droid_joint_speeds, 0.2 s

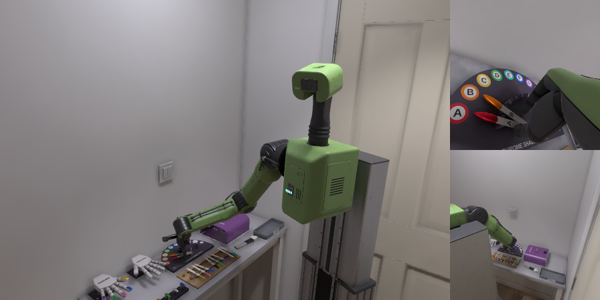R joints -7 38 84 -96 98, 290 -528 41, -21 -3 -98, -23 -97 7, 11, tips 15 28 125, 15 65 126, 6 44 74, -10 40 66. Torso joints 832. Base. Camera 802 750 902, -47 -84 -26, -88 48 3

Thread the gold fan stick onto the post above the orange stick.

[-0.01, 0.02, 0.06, -0.07, -0.01, 0.88, 0.000, 0.000, 0.000, 0.000, 0.000, 0.000, 0.000, 0.000, 0.006, 0.000, 0.000, 0.000, 0.000, 0.000, 0.000, 0.00]
